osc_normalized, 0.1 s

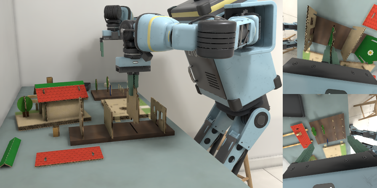R 415 -327 203, -2 0 -100, -100 1 2, 110. L 452 207 128, 0 0 -100, 100 8 0, 3. Base. Camera 695 1144 361, -27 -93 -24, -96 28 1

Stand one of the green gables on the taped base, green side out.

[0.000, 0.000, 0.000, 0.000, 0.000, 0.000, -1.00, -0.008, -0.114, 0.009, 0.000, -0.001, 0.156, 0.99, 0.000, 0.000, 0.000]
